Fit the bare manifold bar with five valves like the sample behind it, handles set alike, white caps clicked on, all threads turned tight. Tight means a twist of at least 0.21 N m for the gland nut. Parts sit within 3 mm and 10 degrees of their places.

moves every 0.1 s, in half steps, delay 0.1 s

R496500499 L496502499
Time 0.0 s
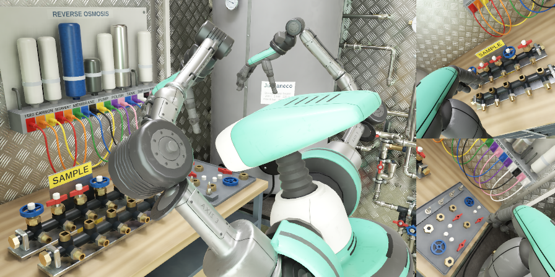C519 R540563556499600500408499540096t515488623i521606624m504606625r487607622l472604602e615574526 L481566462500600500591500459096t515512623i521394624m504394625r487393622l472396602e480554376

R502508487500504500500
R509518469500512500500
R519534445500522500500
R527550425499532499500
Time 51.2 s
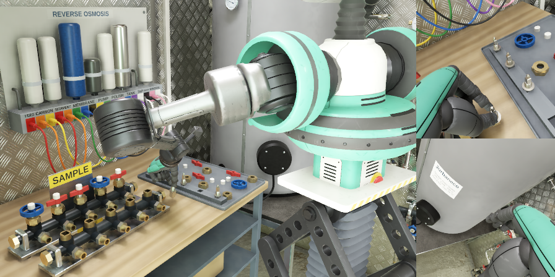C519 R612528568500600500486500599096t515488623i521606624m504606625r487607622l472604602e688515517 L473633528522594528574503433000t516464625i516445627m506456568r490459560l478460554e462555421

hold
L501502501503500497500
L503508503507500493500
L504510504510500490500
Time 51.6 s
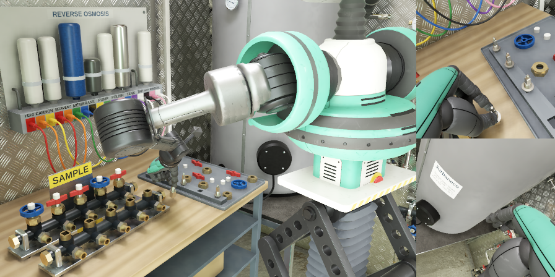C519 R612528568500600500486500599096t515488623i521606624m504606625r487607622l472604602e688515517 L473633528523593529574503433000t516464625i516445627m506456568r490459560l478460554e462556421

L504510504509500489500
L501508504506500492500
L500510503503500497500
L501508501
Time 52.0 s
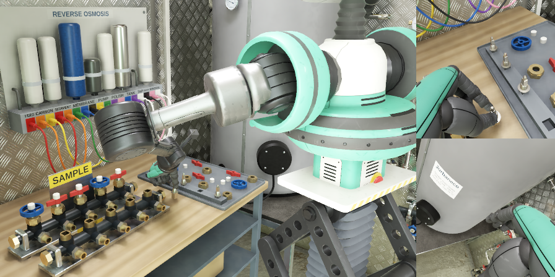C519 R612528568500600500486500599096t515488623i521606624m504606625r487607622l472604602e688515517 L474635529529590534574501433000t516464625i516445627m506456568r490459560l478460554e462557420

L501506501
L500504500
L500504500
hold
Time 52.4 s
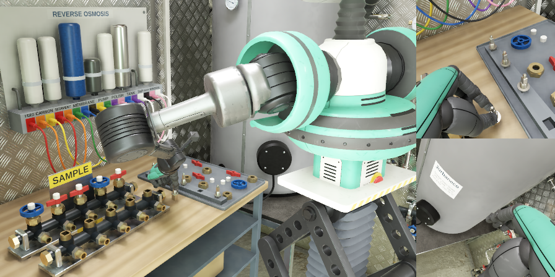C519 R612528568500600500486500599096t515488623i521606624m504606625r487607622l472604602e688515517 L474637529528590534574502433000t516464625i516445627m506456568r490459560l478460554e462558421

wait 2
L500502500
L499504499
L500506497
hold
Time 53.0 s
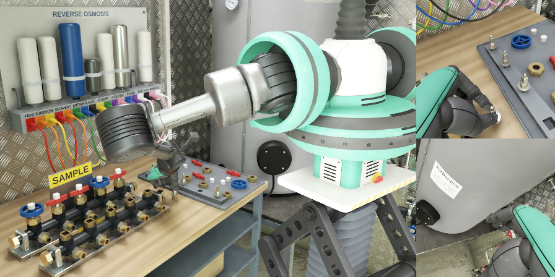C519 R612528568500600500486500599096t515488623i521606624m504606625r487607622l472604602e688515517 L474637529528590534574502433000t516464625i516445626m506456568r490459560l478460554e462558421

L500506500
Lt501491497i502510497
Lt501490497i502511497m500500499
Lm500500498r500499499l500500499
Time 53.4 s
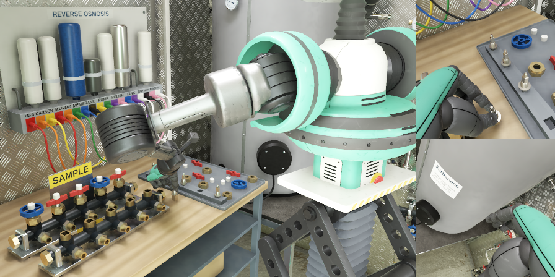C519 R612528568500600500486500599096t515488623i521606624m504606625r487607622l472604602e688515517 L474638529528590534574502433000t516464625i516445626m506456568r490459560l478460554e463558421

Lt501492498i501508498
Lt500497499i500502499m500500501r500500499
L503502500t500500499i500499500r500501501l500500501
Lt500501500i500498500
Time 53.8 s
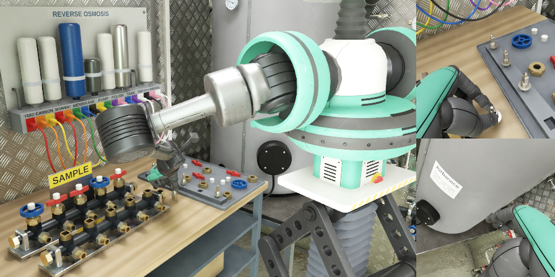C519 R612528568500600500486500599096t515488623i521606624m504606625r487607622l472604602e688515517 L474638529528590534575502433000t516465625i516445626m506456567r490458559l478460553e462558421

Lt500502500i500498500
Lt500502500i500498500
Lt500505500i499494500m500500501r500500501
Lt499508499i498490499m500501503r500500502l501501502
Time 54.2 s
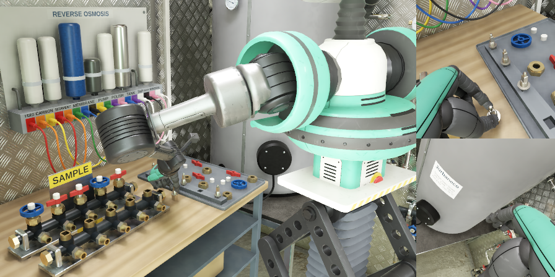C519 R612528568500600500486500599096t515488623i521606624m504606625r487607622l472604602e688515517 L474638529528590534574502433003t516467625i516442626m506456568r490459560l478460554e463558421

Lt499508499i499490499m500501504l501502503
Lt499504499i499494499r500500502
Lm500500502r500500502l500500502
Lm500500502
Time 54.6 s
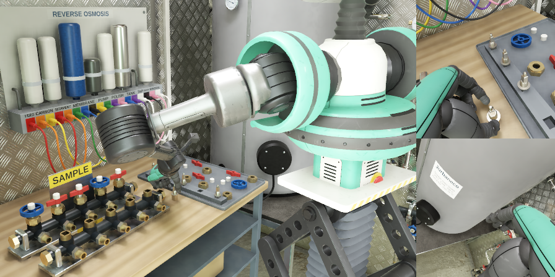C519 R612528568500600500486500599096t515488623i521606624m504606625r487607622l472604602e688515517 L474638529528590534574502433015t515474624i515433625m506457572r490459563l479461558e463558421

Lr500500502l500500502
Lm500499501
Lr500500502
Lr500501501
L500500500499500501500
L501498501490498507500t500499500
L504496504481498515500e494494531
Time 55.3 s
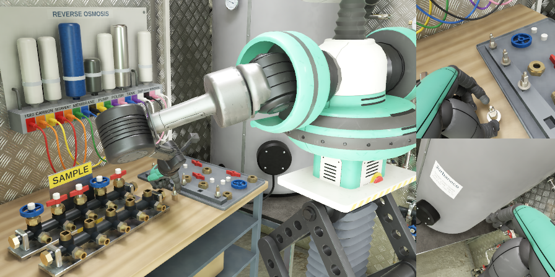C519 R612528568500600500486500599096t515488623i521606624m504606625r487607622l472604602e688515517 L474638529528590533575502433015t515474624i515432625m506456574r490460566l479461559e463558421

L507496507474498520500
L507496507473498521500
L506498506473498521500
L506496506476498521500
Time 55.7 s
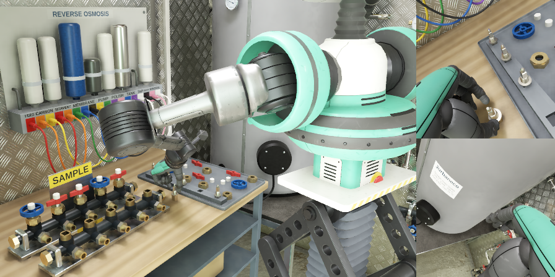C519 R612528568500600500486500599096t515488623i521606624m504606625r487607622l472604602e688515516 L474638530515597518576501434014t515473624i515432625m506456574r490460566l479461559e461558428

L504496507476498521500
L506498506474498520500
hold
L501500501493500504500
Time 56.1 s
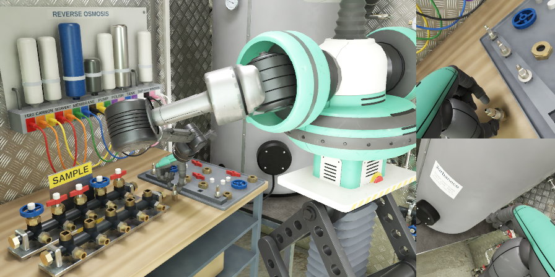C519 R612528568500600500486500599096t515488623i521606624m504606625r487607622l472604602e688515516 L475637531501600501576500435014t515473624i515432625m506456574r490460566l479461559e462559438

L499500499499500501500
hold
hold
L500500500500502500500
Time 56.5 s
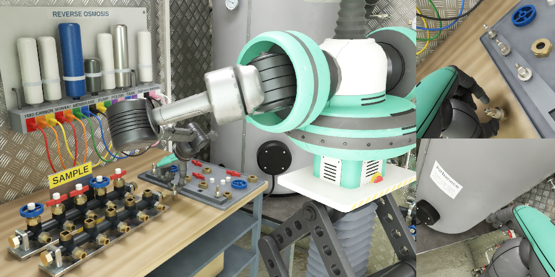C519 R612528568500600500486500599096t515488623i521606624m504606625r487607622l472604602e688515516 L475637530500600500576500435014t515473624i515432625m506456574r490460566l479461559e462560440

L499502501500504500500
hold
hold
hold
L500500500t500496500i500504500
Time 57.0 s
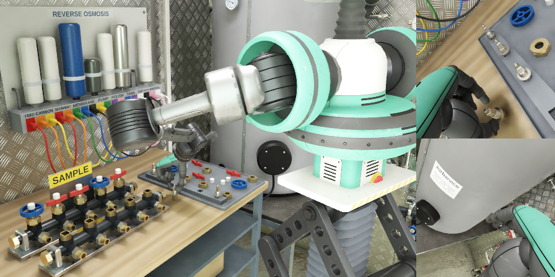C519 R612528568500600500486500599096t515488623i521606624m504606625r487607622l472604602e688515516 L475638531500600500575500434014t515473624i515432625m506456574r490460566l479461559e462559439

hold
Li500504500
Lt500497500i501505500
Lt500497500
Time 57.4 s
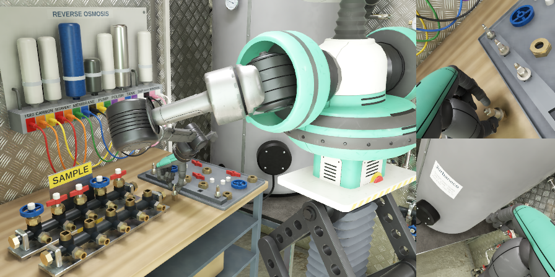C519 R612528568500600500486500599096t515488623i521606624m504606625r487607622l472604602e688515516 L475638531500600500575500434009t515470624i515436625m506456574r490460566l479461559e462560439

Lt500497500i501505500
Lt500497500i500504500
Lt500497500i500504500
Lt499497500i500505500
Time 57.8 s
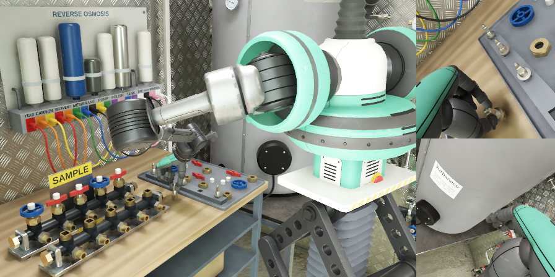C519 R612528568500600500486500599096t515488623i521606624m504606625r487607622l472604602e688515516 L475638531500600500575500434002t516466624i516442625m506456574r490460566l479461559e462560439

Lt499496500i500505500
Lt500501500i501503500
Lt501495499i501505498
Lt502489496i502510495m500500497r500500497l501499498
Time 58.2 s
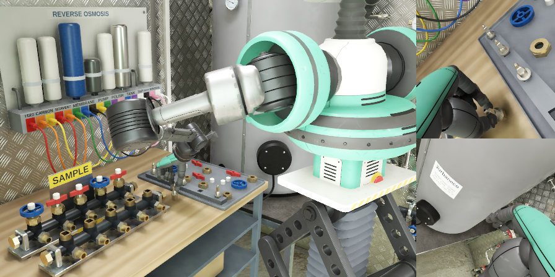C519 R612528568500600500486500599096t515488623i521606624m504606625r487607622l472604602e688515516 L475638531500600500575500434000t515465625i516445626m506456574r490460566l479461559e462560439

Lt502485495i502513495
Li502512495m500500497r500500497l501500497
Li502513495m500500497r500500497l500500497
Lm500500497
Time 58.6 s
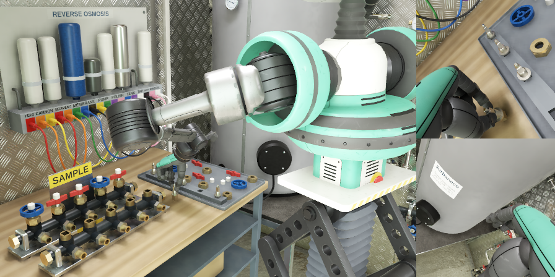C519 R612528568500600500486500599096t515488623i521606624m504606625r487607622l472604602e688515516 L475638531500600500575500434000t515463624i516445625m506456571r491460563l479461557e462560439

Lm500500497r500500497l500500498
Lm500500497r500500497l500499498
hold
L500488497m500500497r499499498l500499498
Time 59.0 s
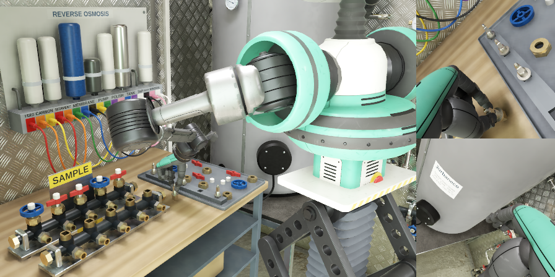C519 R612528568500600500486500599096t515488623i521606624m504606625r487607622l472604602e688515516 L475638531500600500575500434000t515463624i516446625m506456567r491460559l479460554e462560439

L499466496
L490438487e487468476
L478418469500498500500m500499498r500499499l500499499e485454453
L461410446e488448428
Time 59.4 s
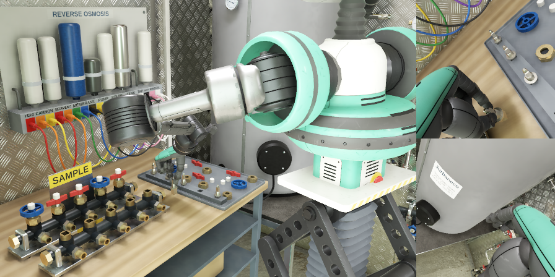C519 R612528568500600500486500599096t515488623i521606624m504606625r487607622l472604602e688515517 L473629529500600500575500434000t515463624i516446625m506456564r490459557l478459552e461557437

L448412427500496500500e495446404
L438430412r500498499
L429456399500496497500
L423478391499496499500
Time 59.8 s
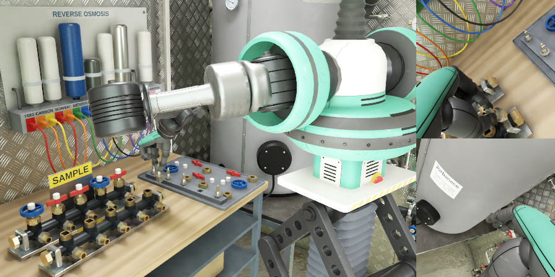C519 R612528568500600500486500599096t515488623i521606624m504606625r487607622l472604602e688515517 L463614513499600500577501436000t515463624i516446625m506455563r490458556l478458551e460546419

L422490389500496500500
L422496389500496500500
L420498391500496500500
L420498391499494499500
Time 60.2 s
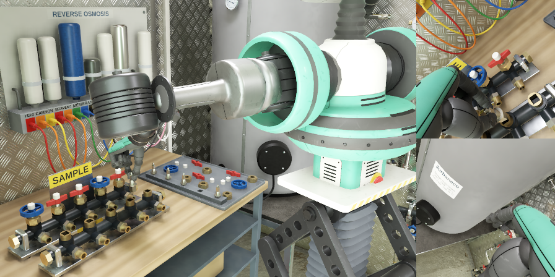C519 R612528568500600500486500599096t515488623i521606624m504606625r487607622l472604602e688515517 L449612494500600500578500438000t515463624i516446625m506455563r490457556l478458551e469538396

L422496389500494500500
L419496389500494500500e554476441
L420498388
L424498395500496500500
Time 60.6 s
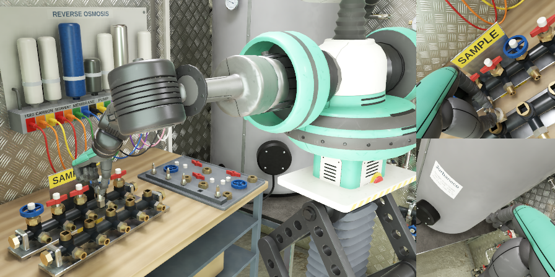C519 R612528568500600500486500599096t515488623i521606624m504606625r487607622l472604602e688515517 L430611468500600500581500441000t515463624i516446625m506455563r490457556l478458551e480532382

L431498402500496500500
L447506429
L468520459499498501500
L487526484
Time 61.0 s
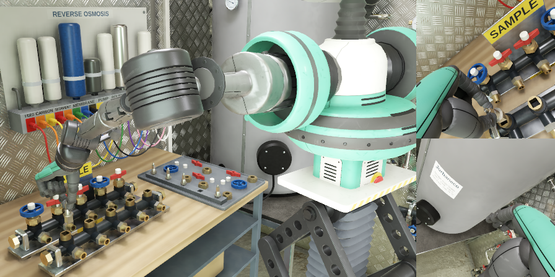C519 R612528568500600500486500599096t515488623i521606624m504606625r487607622l472604602e688515517 L418612451500600500582500442000t515463624i516446625m506455563r490457556l478458551e486528376

L497514494
hold
hold
hold
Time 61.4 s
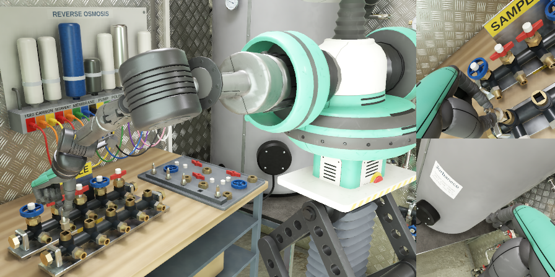C519 R612528568500600500486500599096t515488623i521606624m504606625r487607622l472604602e688515517 L417615449500600500582500443000t515463624i516446625m506455563r490457556l478458551e485528377

L501502501503496503500
L500506503504492504500
L500510503
L500510500501498501500
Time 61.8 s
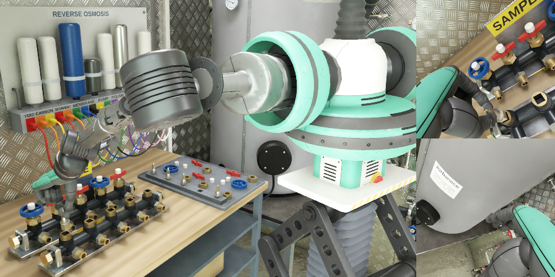C519 R612528568500600500486500599096t515488623i521606624m504606625r487607622l472604602e688515517 L417616450498600501584502446000t515463624i516446625m506455563r490457556l478458551e486528377

L499508499
L497506500
L497506500
L499508499
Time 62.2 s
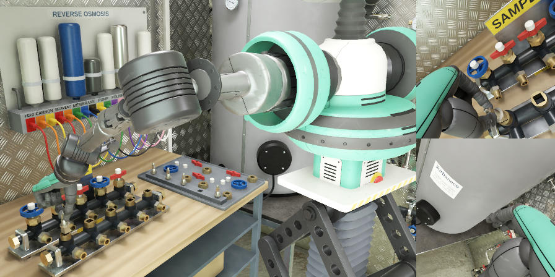C519 R612528568500600500486500599096t515488623i521606624m504606625r487607622l472604602e688515517 L417618450498600502584503446000t515463624i516446625m506455563r490457556l478458551e485529377

L500508500
L500506500
hold
hold
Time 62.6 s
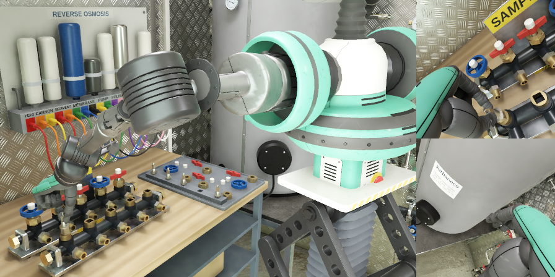C519 R612528568500600500486500599096t515488623i521606624m504606625r487607622l472604602e688515517 L416619450497600502584503446000t515463624i516446625m506455563r490457556l478458551e484529378

L500504500
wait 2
L500508500
L500514500
L501520499
L501522499
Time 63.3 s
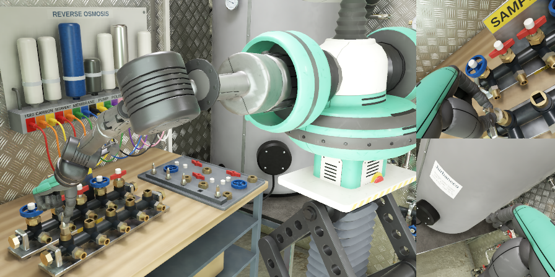C519 R612528568500600500486500599096t515488623i521606624m504606625r487607622l472604602e688515517 L416619450497600502584504446000t515463624i516446625m506455563r490457556l478458551e484530378

L500526497
L500528497
L500528497
L500532494
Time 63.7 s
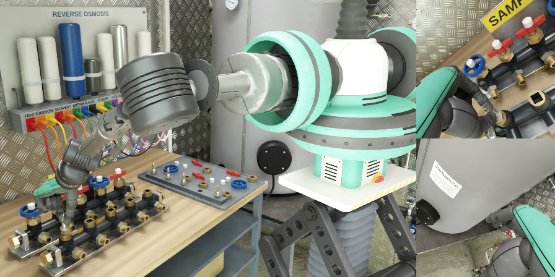C519 R613528568500600500486500599096t515488623i521606624m504606625r487607622l472604602e688515517 L417621450497600503584504446000t515463624i516445625m506455563r490457556l478458551e483530378

L499532493
Lt501493498i502509497
Lt500496499i501507498m500501502r500501502l501501501
hold
Lm500501504r500501503l501501502
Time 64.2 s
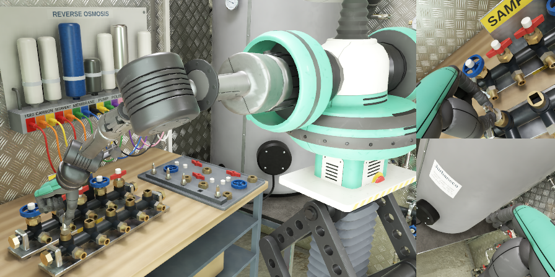C519 R613528568500600500486500599096t515488623i521606624m504606625r487607622l472604602e689515517 L417621451496600503584505446000t515463623i517445625m506455563r490457556l478459552e483530379

L499534490
L499538490
L497542489
L497542489
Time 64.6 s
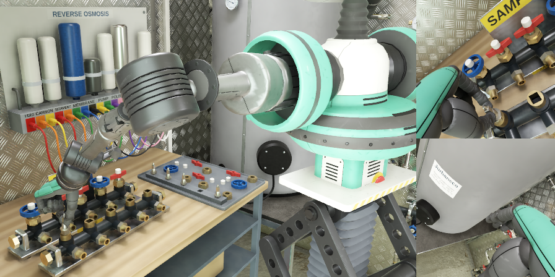C519 R613528568500600500486500599096t515488623i521606624m504606625r487607622l472604602e688515517 L417622451496600503584505446000t515462623i516444626m506456567r490458559l479460554e483531379

hold
L497532491
hold
L499528493
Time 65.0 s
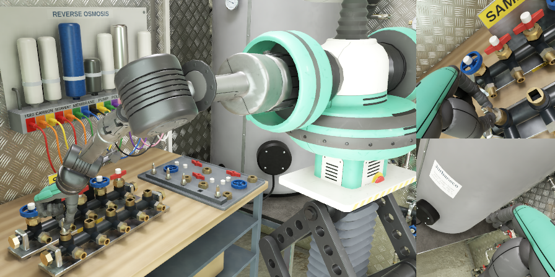C519 R613528568500600500486500599096t515488623i521606624m504606625r487607622l472604602e688515517 L416623450496600503584504446000t514463623i516444626m506456567r490458559l479460554e482531379

Lm500500501r500500501l500500501
L499530493r500500502l500500502
L500532494m500500501
L500534494m500500501
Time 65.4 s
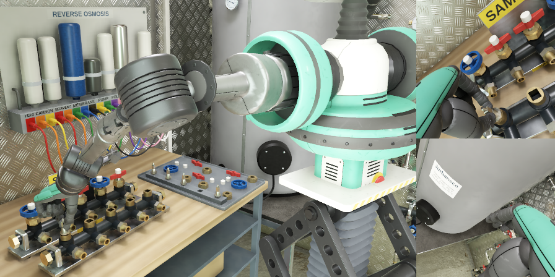C519 R613528568500600500486500599096t515488623i521606624m504606625r487607622l472604602e688515517 L416624450496600503584504446000t514463623i516444626m506456568r490458560l479460555e482531379

L500534494r500501501
hold
L497534494
L497534494497500497500
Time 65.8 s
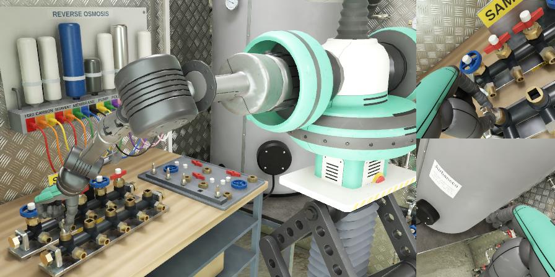C519 R613528568500600500486500599096t515488623i521606624m504606625r487607622l472604602e688515517 L417624450496600503584505446000t514463623i516444626m506456569r490459562l479460556e482531379

hold
hold
L499512493t500493499i501507498
L499506493t500496499i500501500
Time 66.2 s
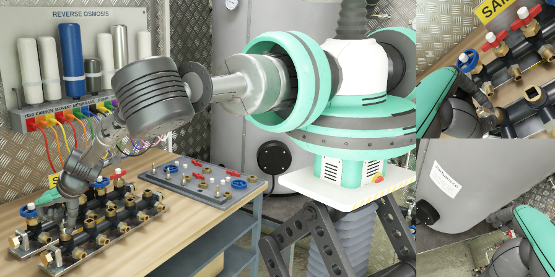C519 R612528568500600500486500599096t515488623i521606624m504606625r487607622l472604602e688515517 L416626450497600502584504446002t515467624i516444626m506456569r490459562l479460556e482532380

L499504493t500499499i500498500
L497504494497500497500t500500499i500498500
L497502494496500496500t499501500i499497500
Lt499502500
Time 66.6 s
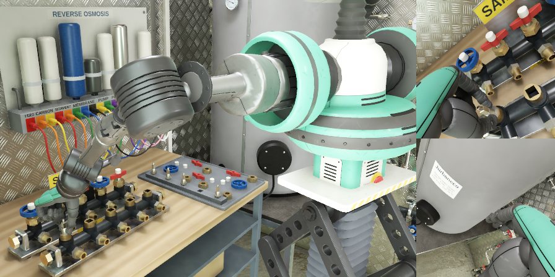C519 R612528568500600500486500599096t515488623i521606624m504606625r487607622l472604602e688515517 L417626450498600502584503446004t516467624i516441626m506456569r490459562l479460556e482531380

Lt499501500
L501500499500500497500i500499500
Lt500498500i500499500
hold
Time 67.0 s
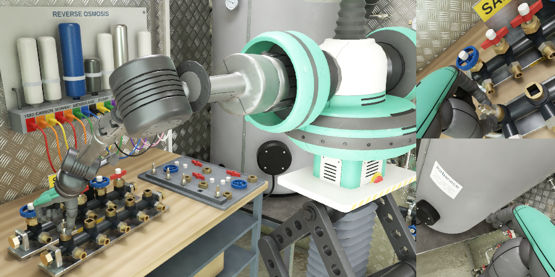C519 R612528568500600500486500599096t515488623i521606624m504606625r487607622l472604602e688515517 L416626449500600500584500446006t515468624i515439626m507456569r490459562l479460556e481531380

hold
Li501506499m500501505r500500504l500501504
L500502500t500497500i501509499
Li501507499
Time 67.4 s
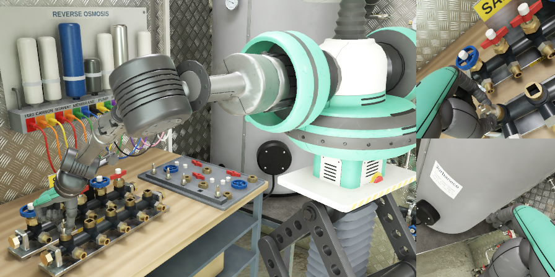C519 R612528568500600500486500599096t515488623i521606624m504606625r487607622l472604602e688515517 L417626449500600500584500446004t515466624i515439626m507456570r490459563l479460557e481531380

Lt501500500i500505499
Lt502486495i503518493m500500499r500500499l501500499
Lt503472488i506531485m500500497r500500497l501500497
Lt505464481i509539477
L503504500i508538477m500500497r500500497l501500497
L503506500t505464481m500500497r500500497
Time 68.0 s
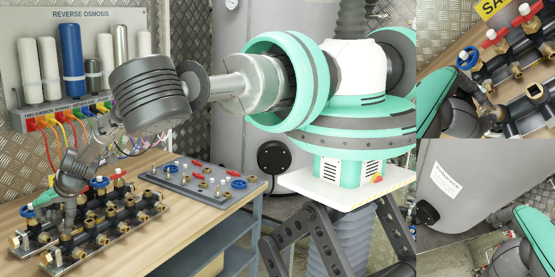C519 R612528568500600500486500599096t515488623i521606624m504606625r487607622l472604602e688515517 L416626449500600500584500446000t515464624i516443626m507457571r490459563l479461557e481531380

L503514500m500500497l500500498
L503522500m500500497r499500497l500500498
L503530500499500499500
L503538500m500500497r500499497l500499498
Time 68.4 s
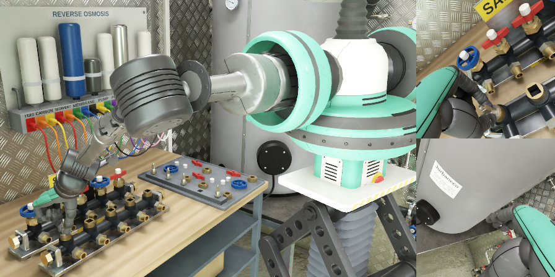C519 R612528568500600500486500599096t515488623i521606624m504606625r487607622l472604602e688515517 L416626449499600501584502446000t514464624i516443626m507457567r490460559l479461554e481531380

L503546500
L503554500m500500497r500499498l500499498
hold
L490508501499500499500
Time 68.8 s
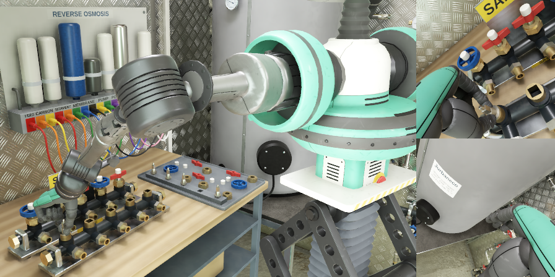C519 R614528568500600500486500599096t515488623i521606624m504606625r487607622l472604602e688515517 L416626449497600502584503446000t514465623i516444625m507456564r490459557l479459552e480532381

Lt506464482m500499499r500499499l500499499
hold
hold
Lt510478488i506526483r499499500
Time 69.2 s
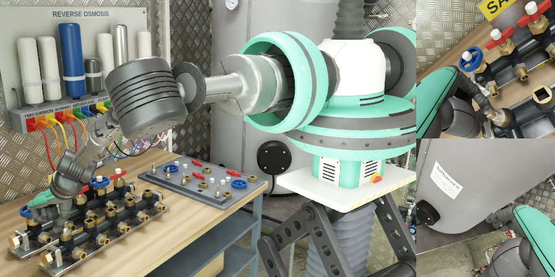C519 R611528568500600500486500599096t515488623i521606624m504606625r487607622l472604602e688515517 L413627450498600501584503447000t509449617i518455621m507456563r490458556l478458551e480532381

Lt510483490
L510502501
Lt510484491i506524484
L506502500t506514508i498490504m500501505r500501504l501501504
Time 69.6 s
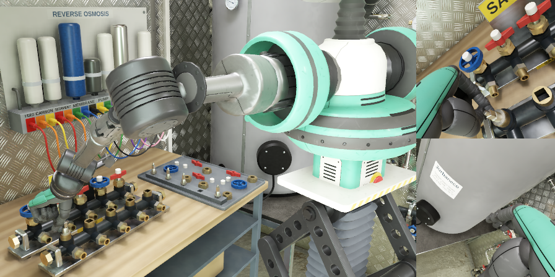C519 R612528568500600500486500599096t515488623i521606624m504606625r487607622l472604602e688515517 L413627450497600501584503446000t509448617i518455622m507455563r490457556l478458551e480532381

L504498496t506510507m499501511r500503510l501503509
L501494493t507506506
L494488494t508501501i500500499m500500505r500501504l500501504
L494480497500500497500t509494497i502510496m500500498r500499498l500499498
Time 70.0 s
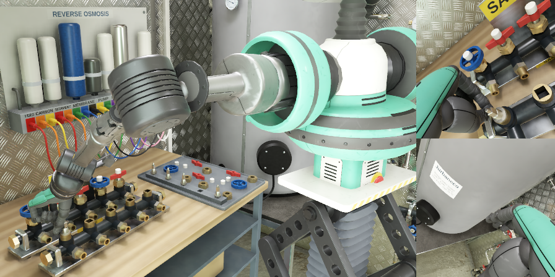C519 R612528568500600500486500599096t515488623i521606624m504606625r487607622l472604602e689515517 L414626449498600501584502446000t507452622i517451624m506457573r490460565l479461559e480531381

L496474499499500496500t508496498i501507498r500500497l501500497
L499478501499500496500t508498500i500503499m500500497r500500497l501499497
Lt507500501i499500500m500500497r500500497l501499498
Lt508501501i500499500m500500497l500500498
